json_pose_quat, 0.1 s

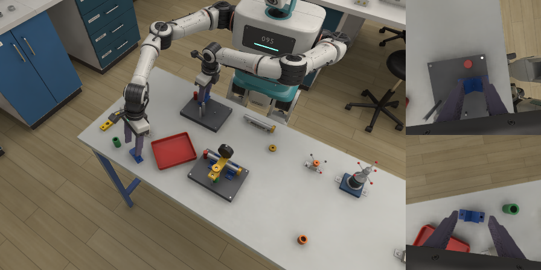R 681 -317 72, 24 -11 -97, -41 -91 0, 67. L 306 -195 63, -1 -14 -99, -99 10 0, 37. Base. Camera 1066 189 959, -51 -26 -82, -46 89 0
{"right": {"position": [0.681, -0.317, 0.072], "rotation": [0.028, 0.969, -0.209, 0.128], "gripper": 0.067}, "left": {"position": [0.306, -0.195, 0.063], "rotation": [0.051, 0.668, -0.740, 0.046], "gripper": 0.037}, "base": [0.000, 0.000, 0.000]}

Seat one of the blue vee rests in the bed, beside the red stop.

{"right": {"position": [0.680, -0.317, 0.072]}, "left": {"position": [0.308, -0.195, 0.065], "rotation": [0.051, 0.672, -0.738, 0.047], "gripper": 0.001}}
